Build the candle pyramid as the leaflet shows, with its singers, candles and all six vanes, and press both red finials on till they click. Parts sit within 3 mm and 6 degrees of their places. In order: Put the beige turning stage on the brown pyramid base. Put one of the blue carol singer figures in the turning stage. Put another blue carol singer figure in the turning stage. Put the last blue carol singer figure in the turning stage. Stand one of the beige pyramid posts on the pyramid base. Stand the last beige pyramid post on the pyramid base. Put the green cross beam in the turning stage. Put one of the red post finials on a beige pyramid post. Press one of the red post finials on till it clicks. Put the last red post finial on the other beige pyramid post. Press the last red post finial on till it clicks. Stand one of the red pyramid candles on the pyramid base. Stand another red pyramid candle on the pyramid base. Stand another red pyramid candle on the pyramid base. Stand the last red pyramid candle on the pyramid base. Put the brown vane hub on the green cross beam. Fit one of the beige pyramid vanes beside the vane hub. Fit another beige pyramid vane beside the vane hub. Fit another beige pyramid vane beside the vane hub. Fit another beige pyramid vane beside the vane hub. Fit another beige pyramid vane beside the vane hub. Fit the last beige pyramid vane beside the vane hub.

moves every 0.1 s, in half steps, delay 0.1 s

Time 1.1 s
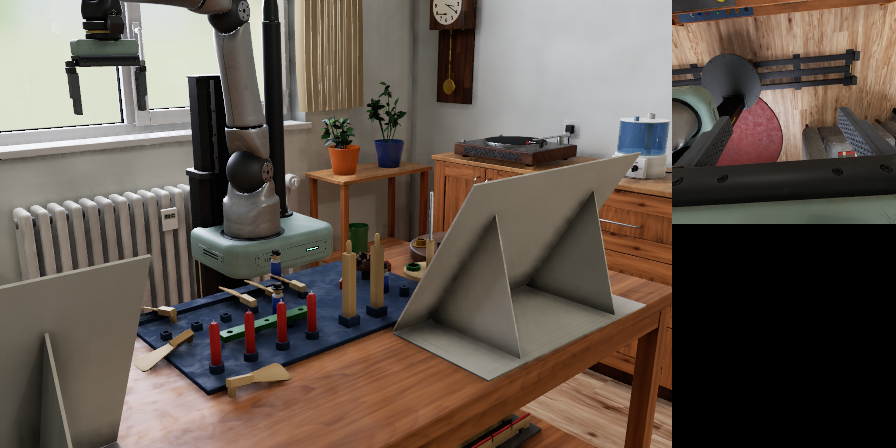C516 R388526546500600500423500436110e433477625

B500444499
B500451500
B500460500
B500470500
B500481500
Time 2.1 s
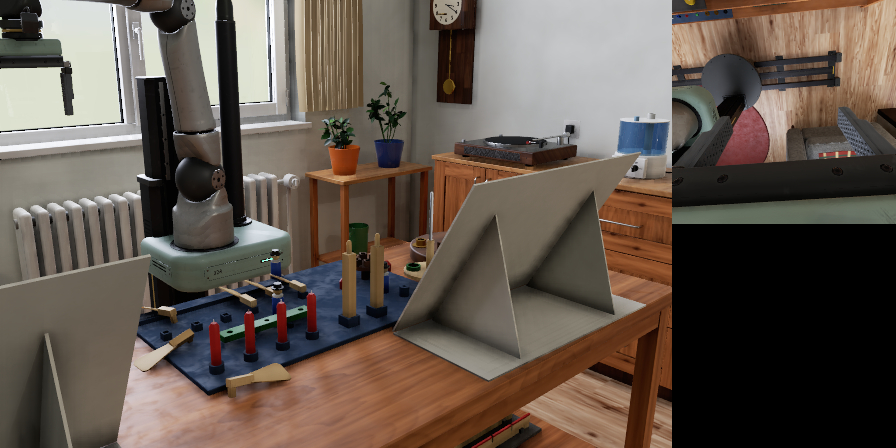C516 R367526529500600500423500436110e412477607

R519502500
R542506500
R574510500
R602512500
R618514499
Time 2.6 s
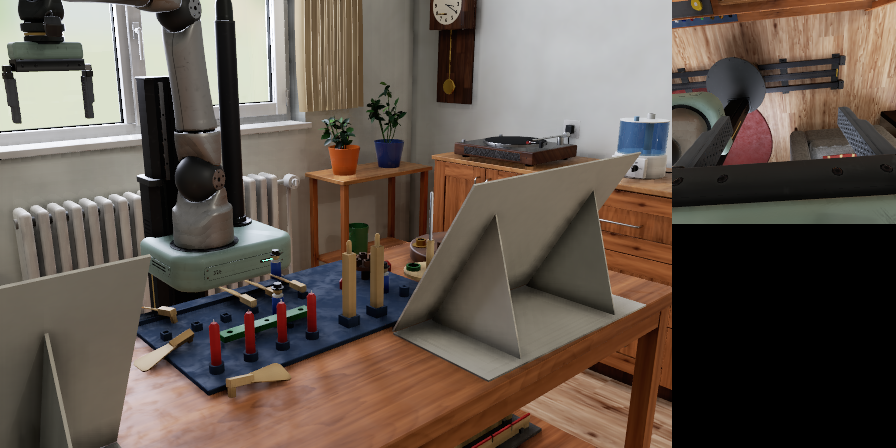C516 R383528529500600500423500436110e416476613

R623516499
R625518499500502500500
R625516501500502500480
R625516501
R625516499499500498467
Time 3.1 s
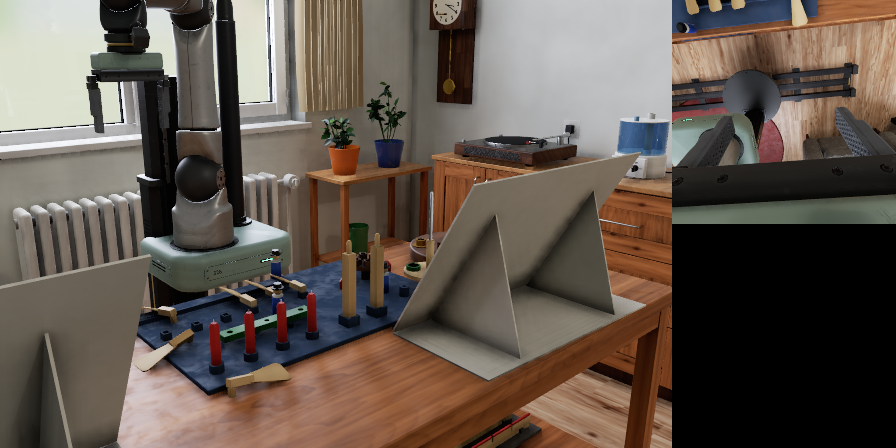C516 R418533529499600500422499437090e420476619

R625516499
R623516499501502497482
R623518499
R625518499500500500482
R625516499
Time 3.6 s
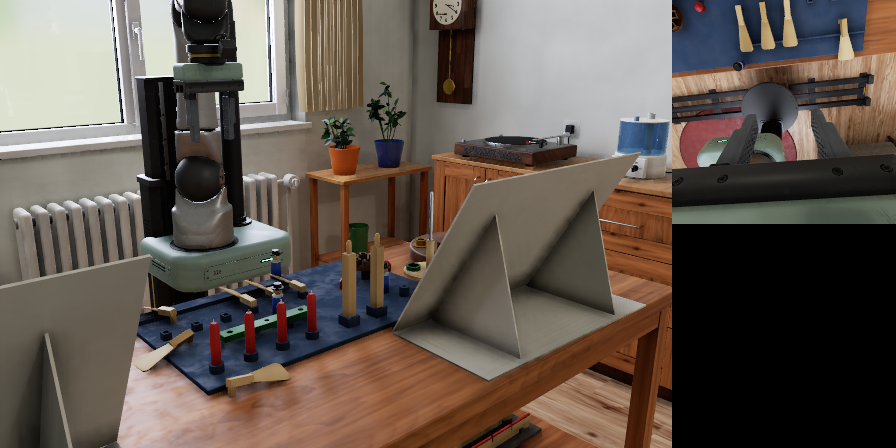C516 R453538528499600500422500438037e422476613

R625518499499500498483
R623518499
R625518499499502498500
R625520499
R625520499e536526422
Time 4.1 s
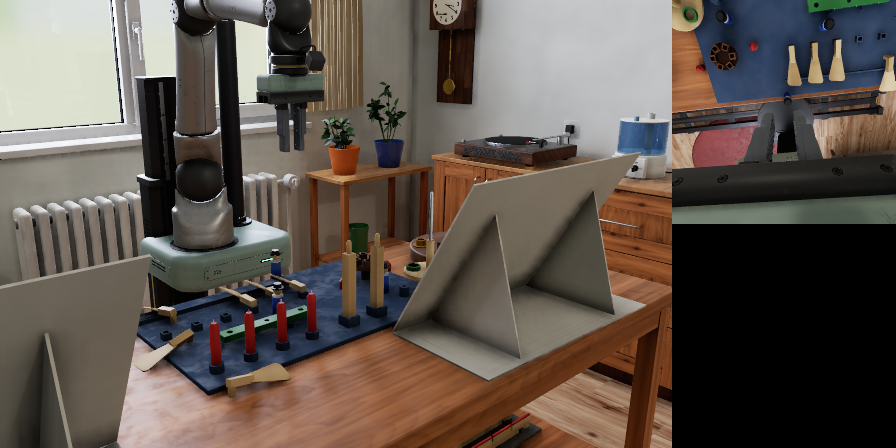C516 R488543528500600500421500439020e428479595

R625520499e546532420
R622520498e559538426
R623522499
R623522499499502498500
R620524498
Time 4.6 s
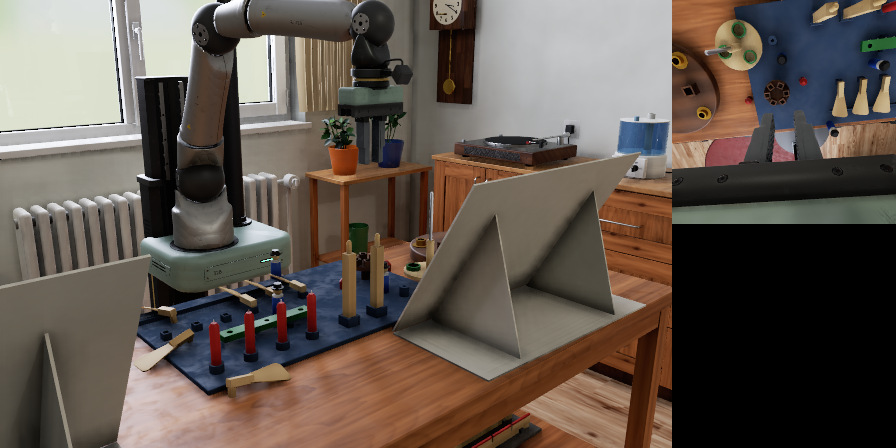C516 R522548528500600500421500439020e446491575

R612524499
R587522499
R557518499
R527520497
R508522499500500500500
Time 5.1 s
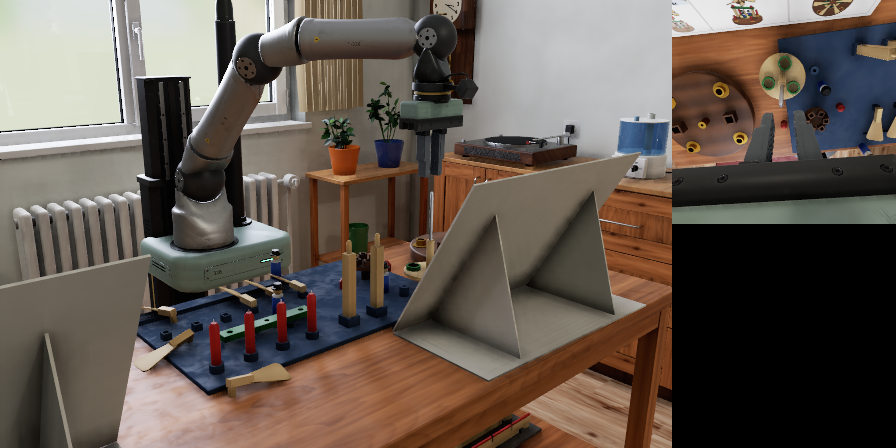C516 R543555527500600500420500440020e463503569

R498514501
hold
hold
hold
R502516499
R503536501
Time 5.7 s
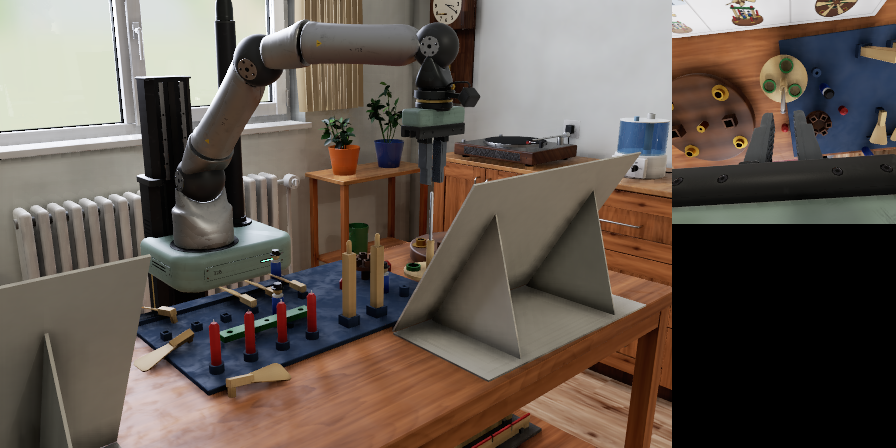C516 R543557527500600500420500439020e463503569

R502558499
R500570500
R499562498
R500544500
R500524500
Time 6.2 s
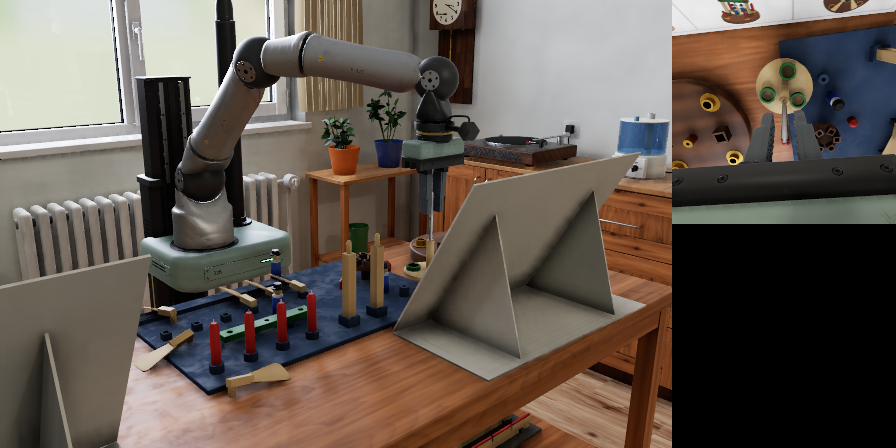C516 R543573527500600500420500439020e462505567

R500510500
hold
hold
R500498500500500500480
hold
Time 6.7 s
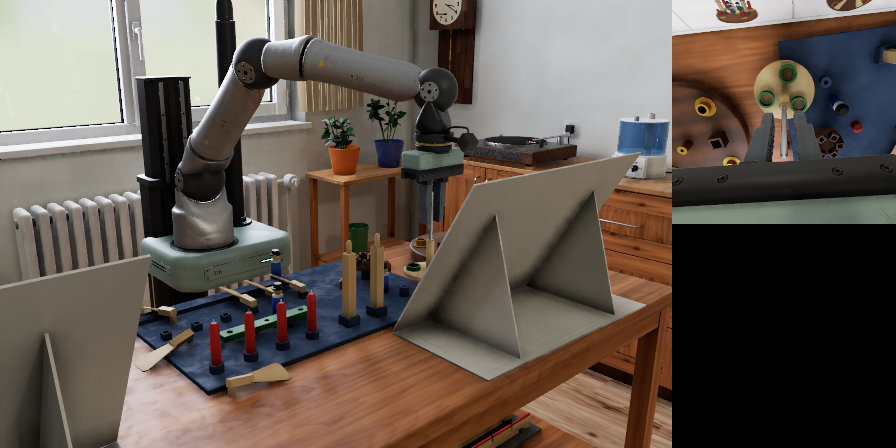C516 R543575527500600500420500439018e462505567

R500500500
hold
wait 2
R500490500
R501480502
R507476513500504500500
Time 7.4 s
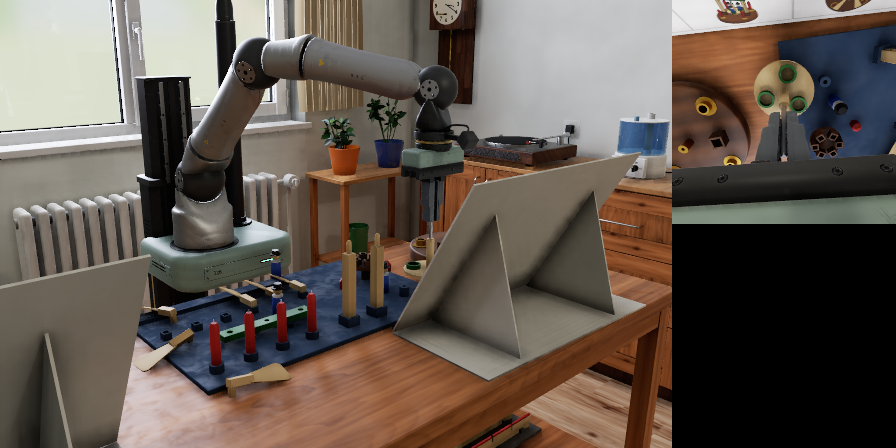C516 R543572527500600500420500439005e462504567

R514478527500508500500
R525474548500516500500e509492520
R538468572500528500500e516490528
R546464588500536500500
R551464597500542500500
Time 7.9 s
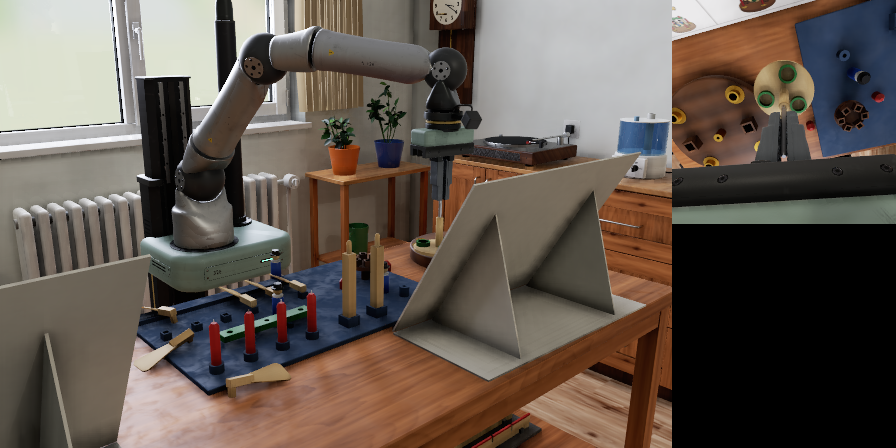C516 R553563546500600500408500461005e466502575

R551468599500546500500
R552472600500544500500
R548480595500540500500
R544492584500532500500
R532504561502522499500
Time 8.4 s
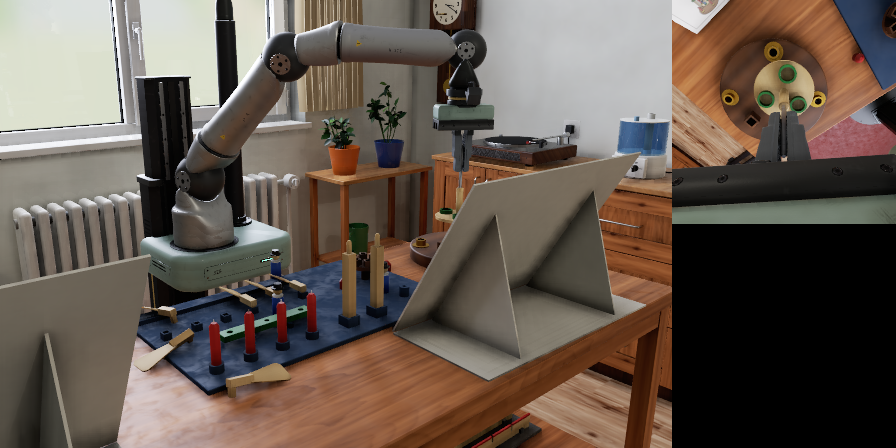C516 R565558569500600500400500495005e477502587

R520510540502512499500
R509516518
R502520506
R499514498
hold
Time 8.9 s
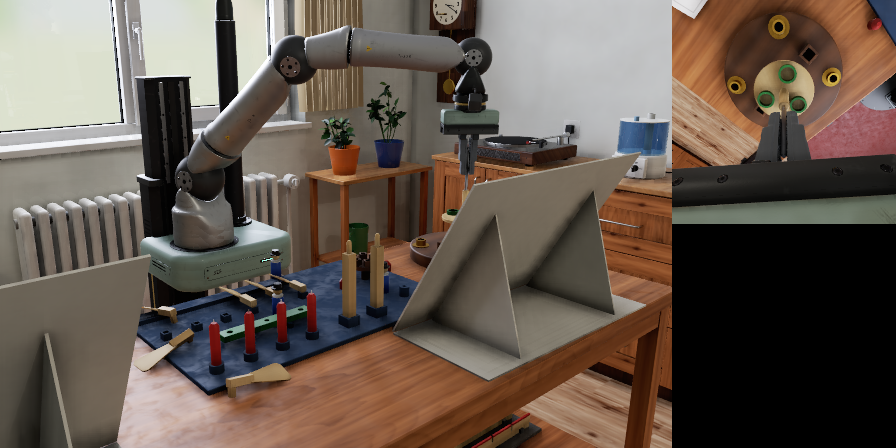C516 R568562575500600501400500501005e479503589

hold
R500500500
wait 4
R501500502
hold
hold
hold
R499502498
R499504498499500498500
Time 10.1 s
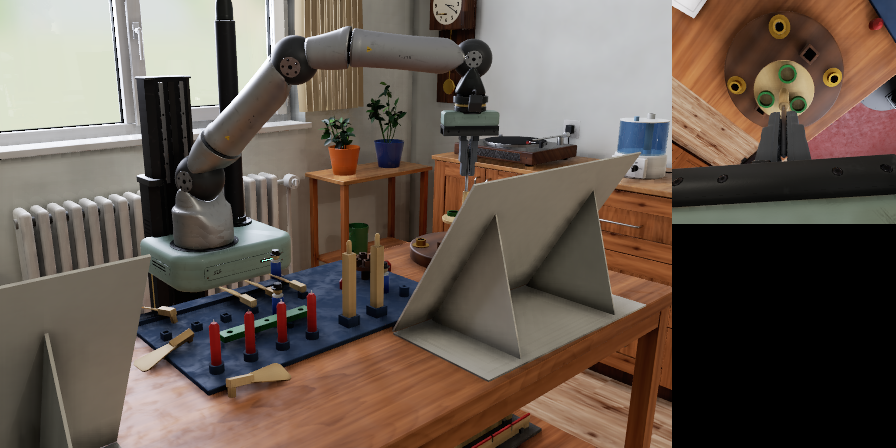C516 R568562575500600501400500500005e479503589

R499506498
R500506500
R500508500
R500508500
R500506500
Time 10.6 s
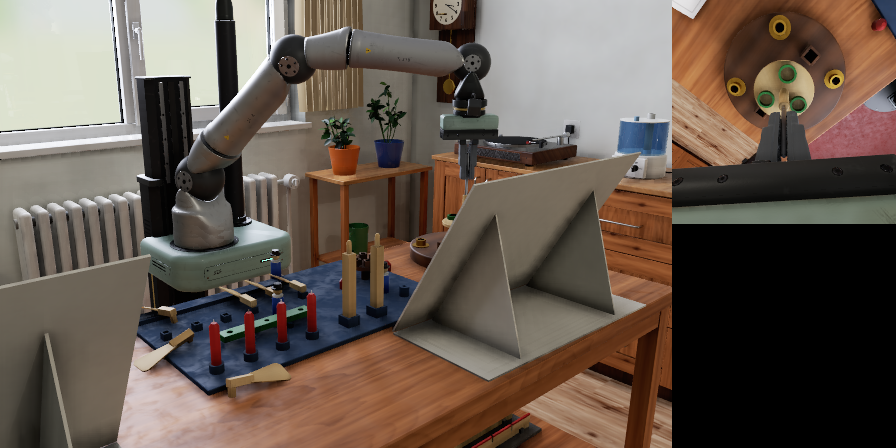C516 R568564575501600500400501501005e478503589

R500508500
R500508500
R500508500
R500508500
R500508500
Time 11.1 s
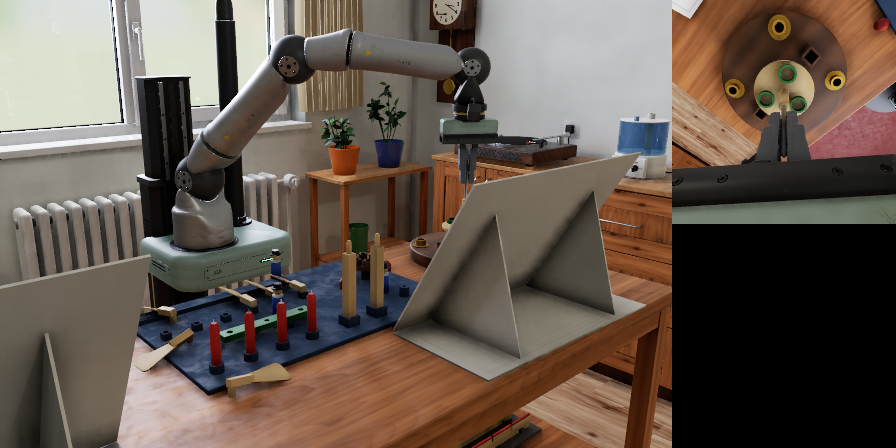C516 R568567575501600500400501500005e478503589

R500508500
R500510500
R500510500
R500508500
R500506500
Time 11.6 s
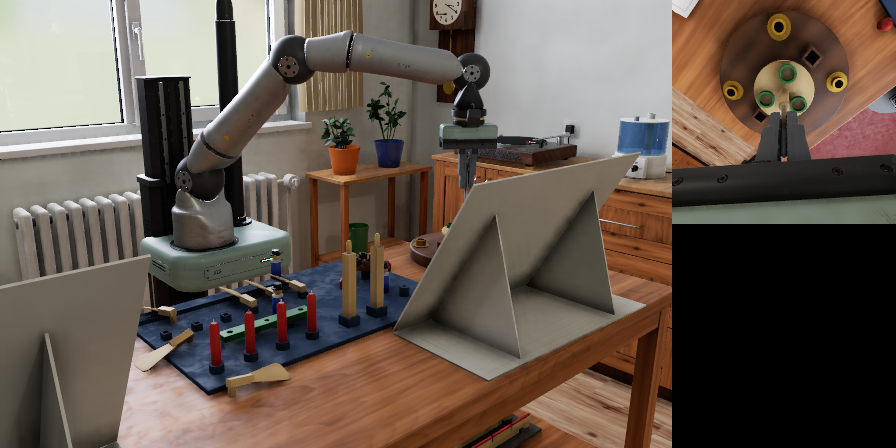C516 R568569574501600500400501500005e478503588

hold
hold
R500502500500500500517
hold
hold
hold
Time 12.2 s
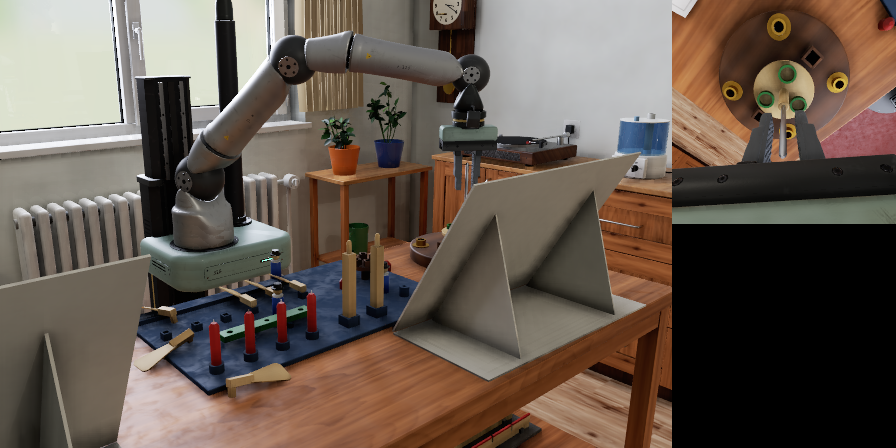C516 R568570574501600500400501501022e478503588

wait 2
R500486500
R500472500e499500496
R501464502
R500462500
R500460500
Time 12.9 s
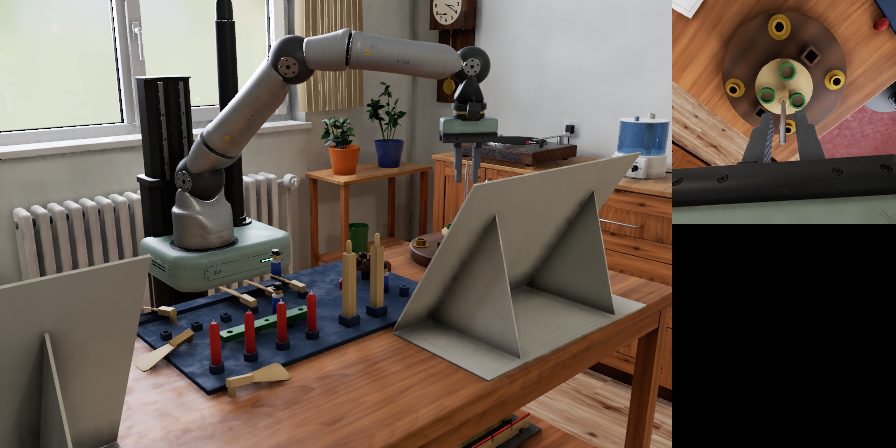C516 R568564575501600500400501501022e478503588

R499462498
R497462499
R494464496498500501500
R480474479496498499500
R461486461493498498500
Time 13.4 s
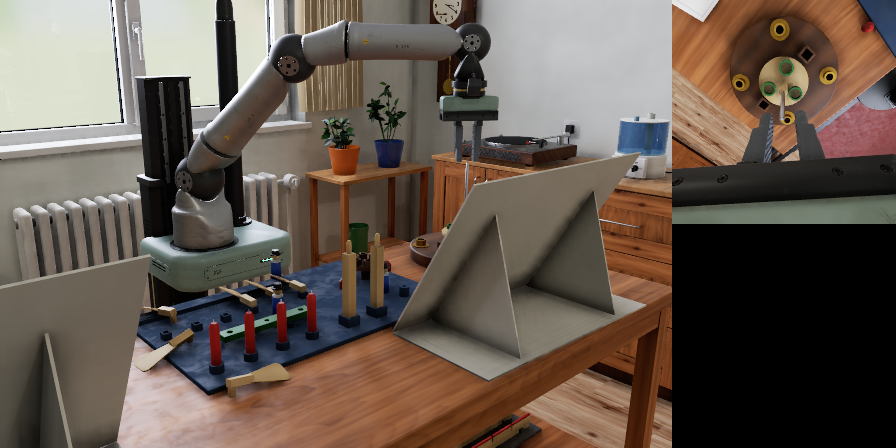C516 R567553574501600499400501500022e476501589

R436498438489496498500
R418512423485494499506
R411528417480492498500
R414542418478490499505
R417550421478490499500
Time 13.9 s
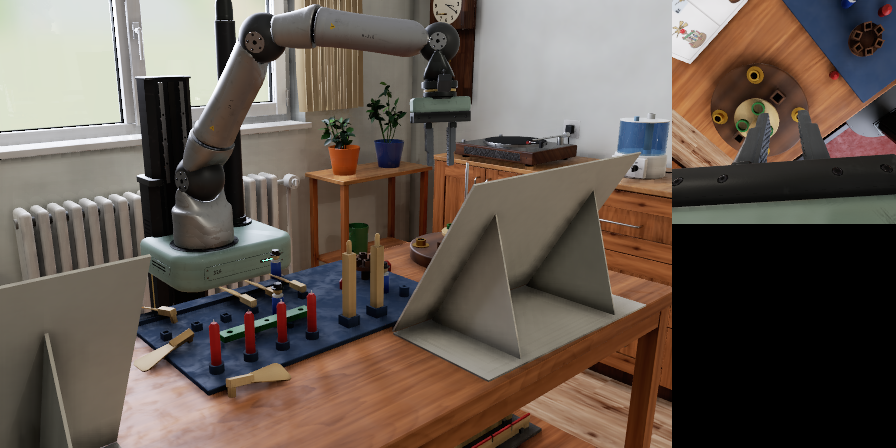C516 R547557554503599485400503494034e457489590

R420558422477492500500e445476507
R423564425477492500500
R428570428478492499500
R440576432483494500500
R455576437485494501500
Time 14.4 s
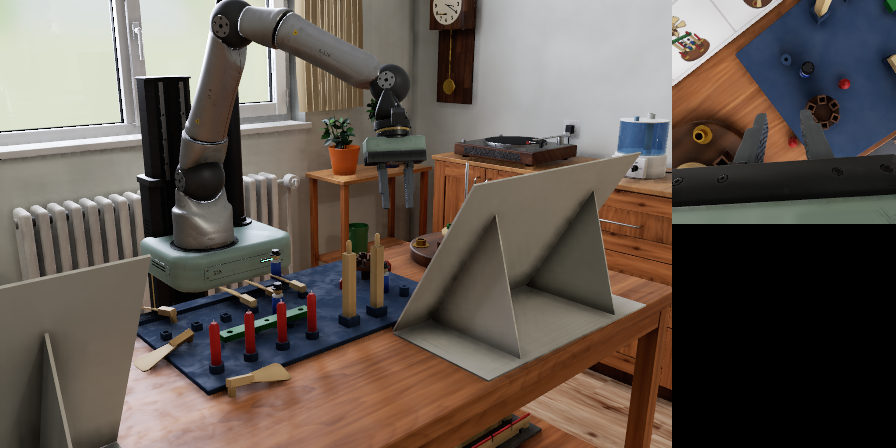C516 R525575533506594465401501485033e447485590

R475566454490496501500
R493548475
R502526489497500499500
hold
hold
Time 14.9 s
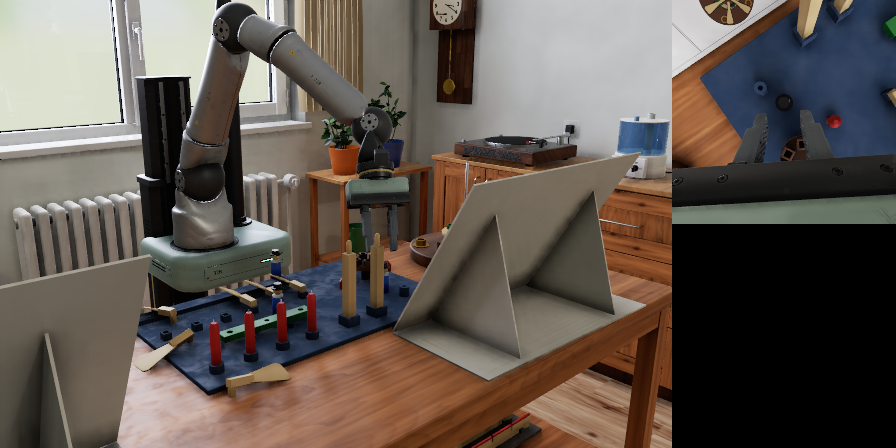C516 R521588524507591460401500483033e450487587

hold
R501510496
R501522491
R503538484
R503548480
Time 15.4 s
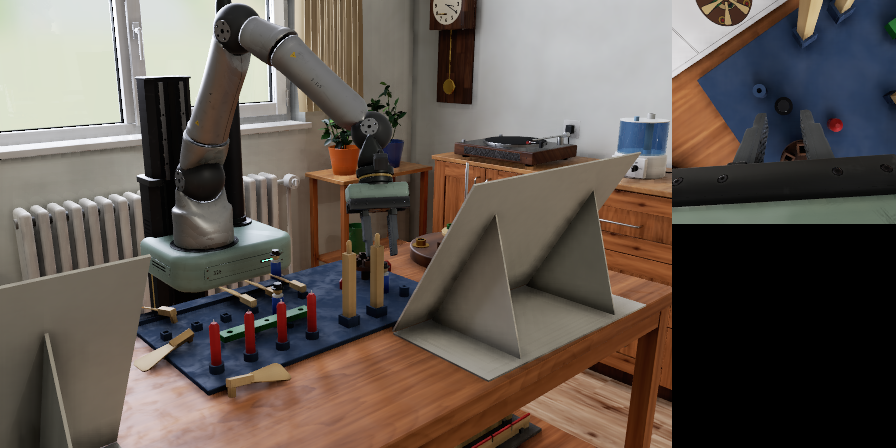C516 R521591523507591460401500483033e452489584

R503542480
R504528488
R502514493
hold
hold
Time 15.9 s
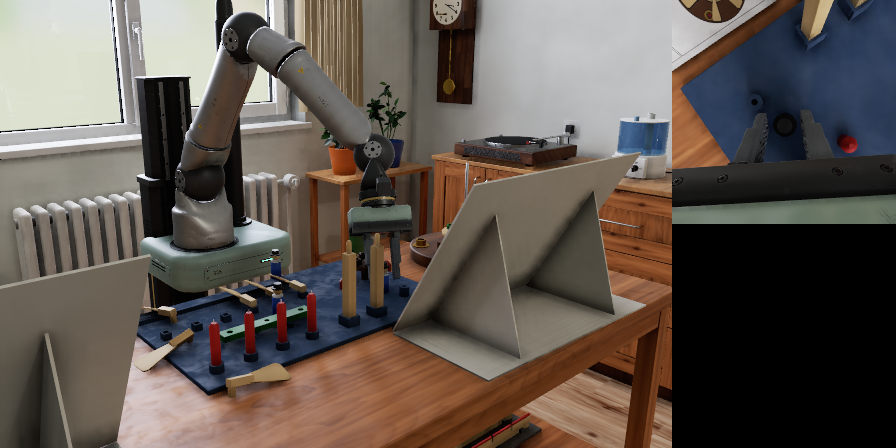C516 R522600519507591460401500483033e455492581

R500500500500500500467
R500502500
hold
hold
hold
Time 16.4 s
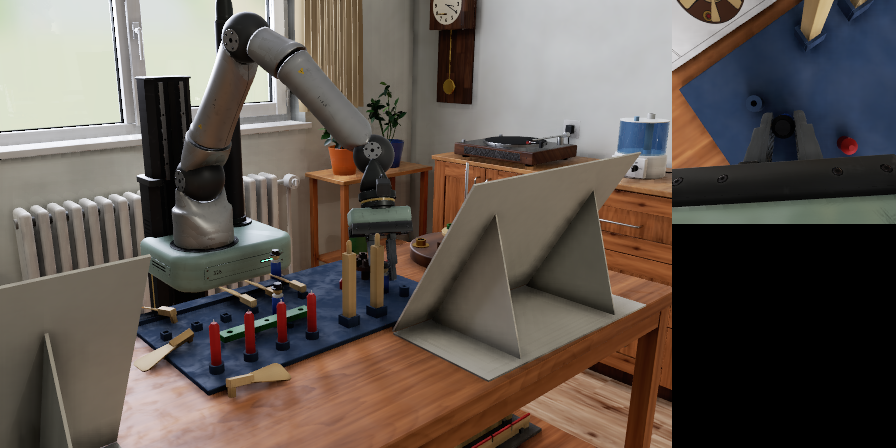C516 R522600519507591460401500483020e456492581

hold
R500490500
R501480504
R510476516
R523478530
R538474559500498500500
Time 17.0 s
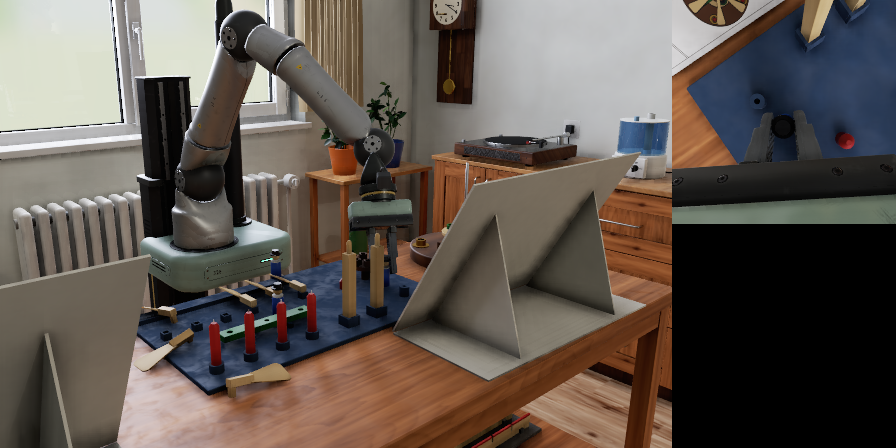C516 R523596522507591460401500483020e455491583

R549468587500496500500e505488532
R552468605500496500500e504488537
R548470608500496500500
R546472613500496500500
R546474613500496500500
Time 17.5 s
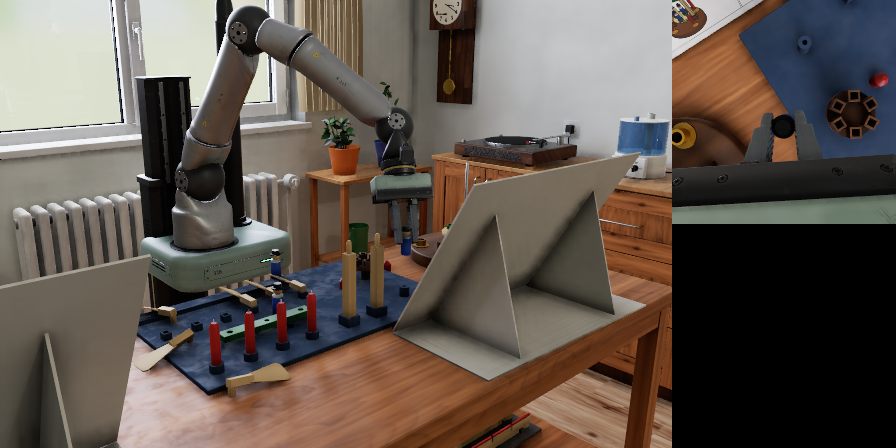C516 R538587551509591460402500479020e457487594

R552476611500496500500
R559476607500496500500
R570480590501496502500
R577482568
R571492539502498499500
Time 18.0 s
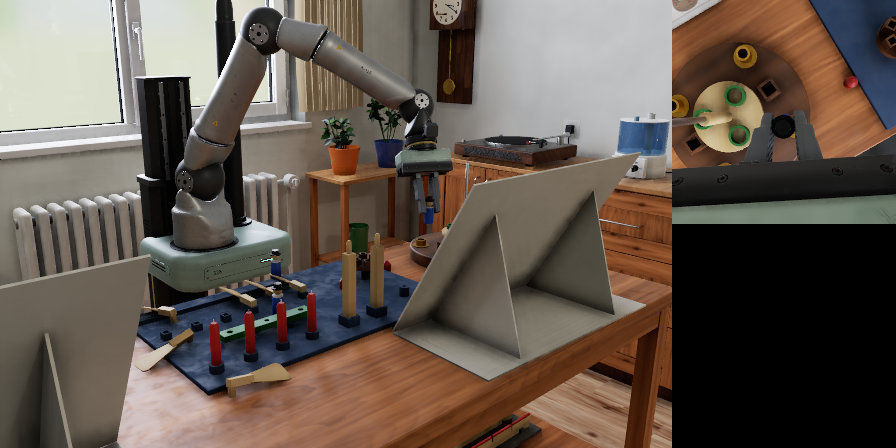C516 R555580577509591460403499476020e467491601

R554500515
R530512502499498498500
R511520500e512510492
R500514500
hold
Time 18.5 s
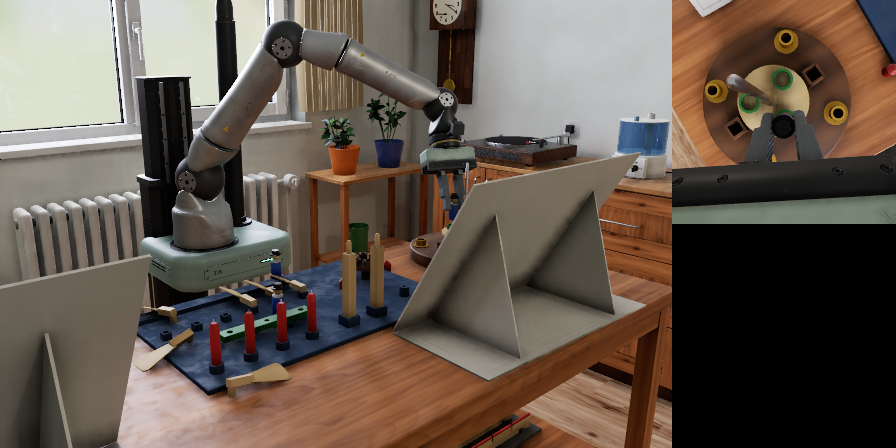C516 R563583579510591460403500475020e473495600

hold
hold
hold
R500504500
R502506499499500498500
R502506499
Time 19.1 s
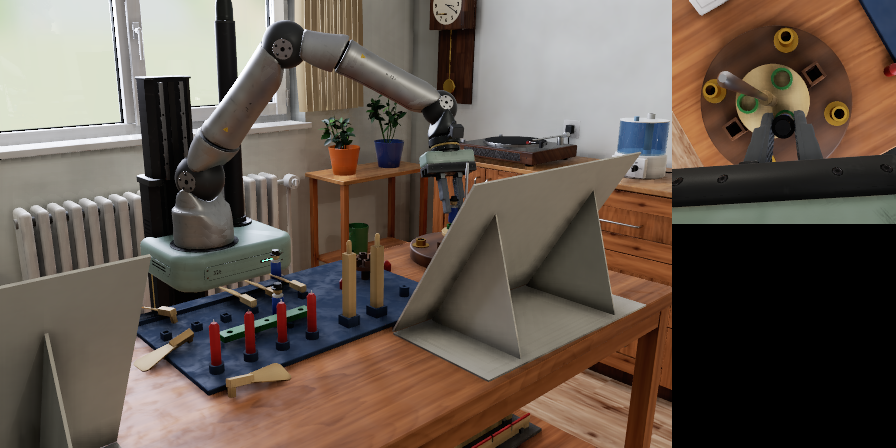C516 R563584579511591460403501475020e473495600

R499506498
R499508498
R500506500
R501506502
R500506500
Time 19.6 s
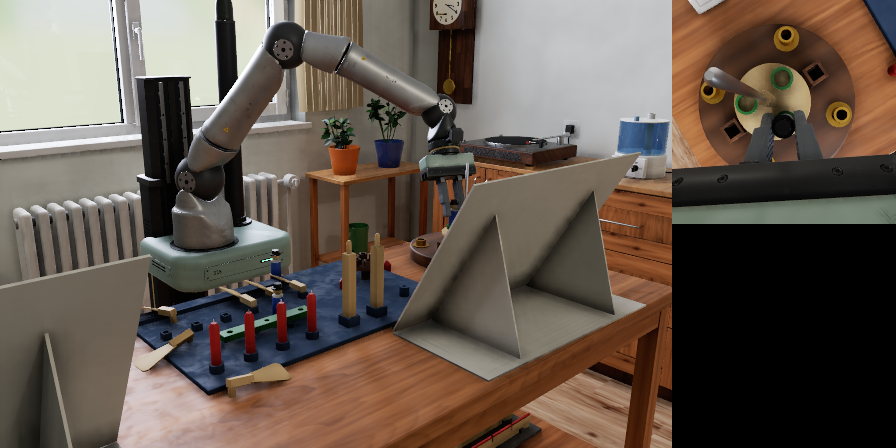C516 R563586579511591460403501475020e474496600

R500508500
R500506500
R500504500
hold
hold
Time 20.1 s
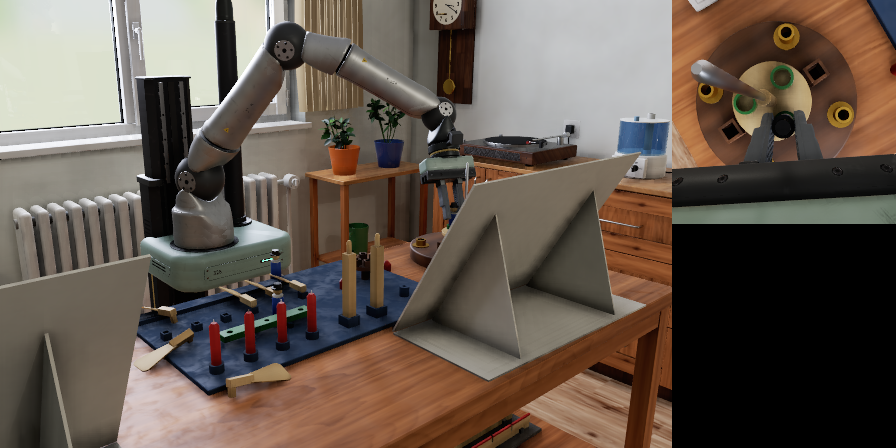C516 R563587579511591460403501475020e474496600

hold
R500500500500500500510
hold
hold
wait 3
R498488507
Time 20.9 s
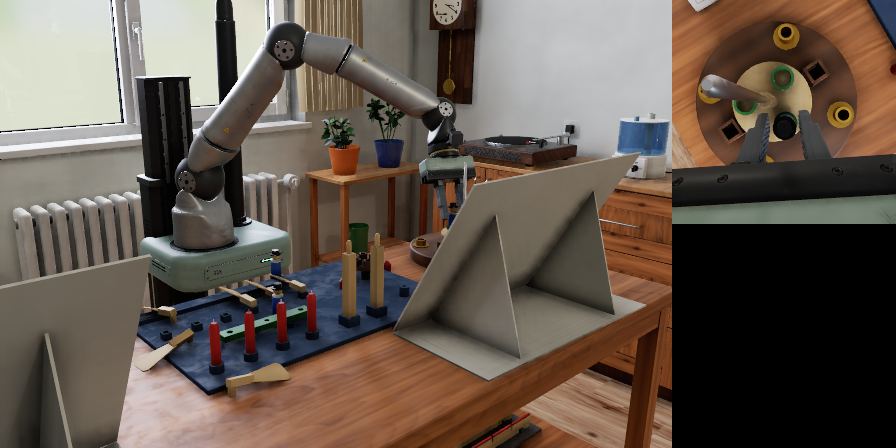C516 R563587579511591460403501475030e474496600

R496474512
R495464517
R495462515
R489464512500502500500
R476468504502506499500
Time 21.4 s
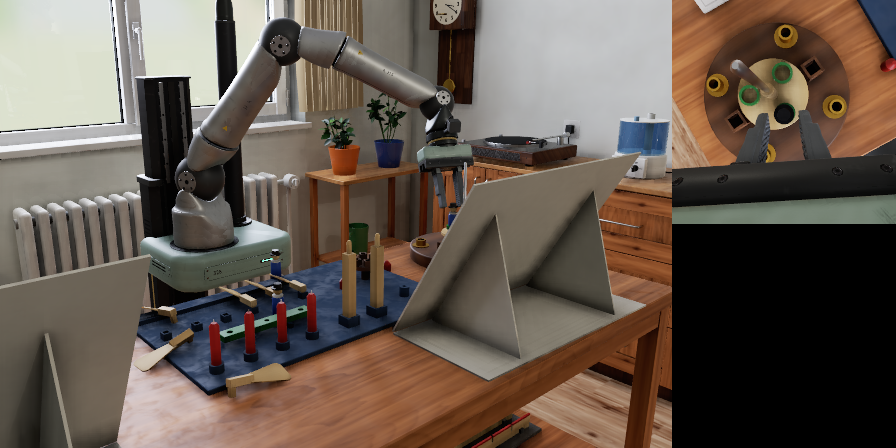C516 R562579582511591460403501475030e470493602

R449478486504516501500
R419484469504524501500
R397490454506534500500
R382496446506542500503
R378504441507548502500
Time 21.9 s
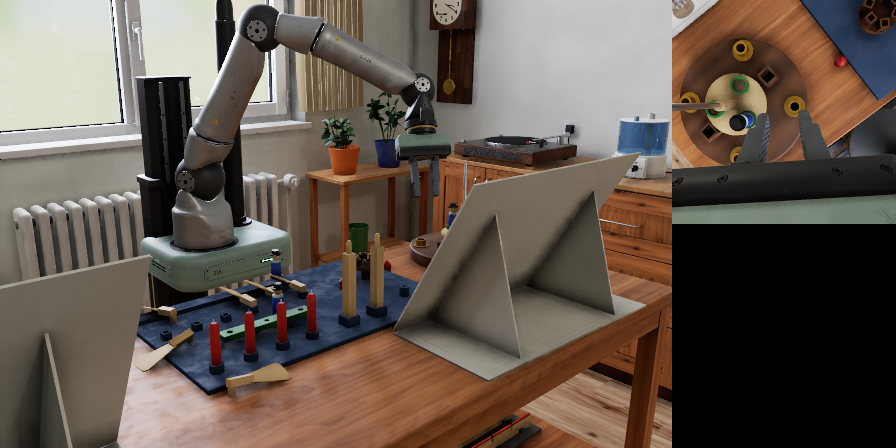C516 R541574575503593462400502497031e454484604

R378508441505552502500
R378510441503552503500
R378512441501552504500
R380518440499552504500
R380522440498552505500
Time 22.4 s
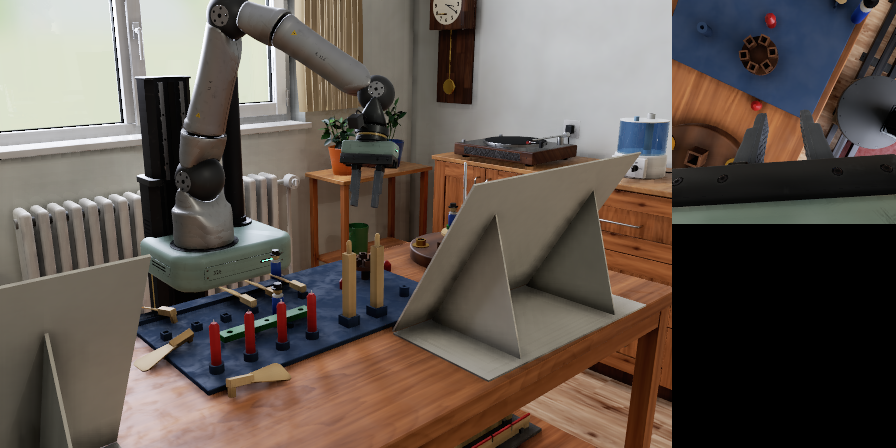C516 R507577559484594468411500545033e440479606

R382524442496546506500
R387528444495540504500
R408528454495530504500
R433526466497520503500
R462526477499510503500
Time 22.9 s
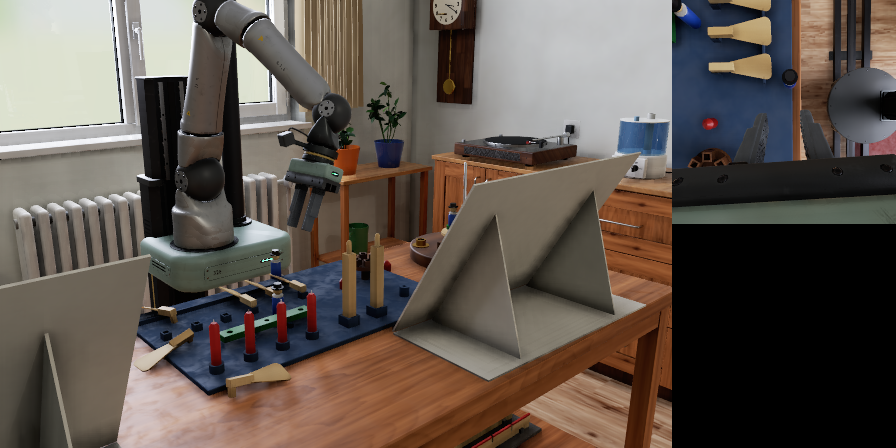C516 R478584544470592474433500575033e436478604

R481524488499504503500
R494514496
R497504499
hold
hold
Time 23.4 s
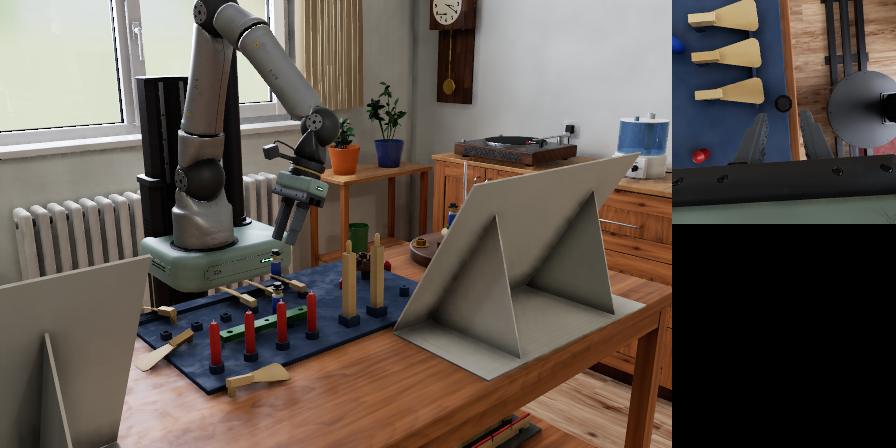C516 R474588542468591474436500577033e437479603

R497512497
R492526494
R487542488
R484550484499500498500
R485544488
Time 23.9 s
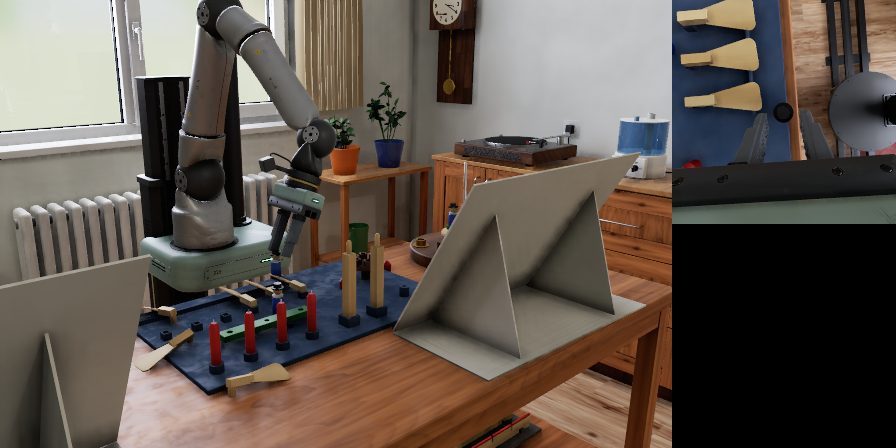C516 R471597540469591474436500577033e440481598

R489530493e507506478
R494516496
R497508497
hold
hold
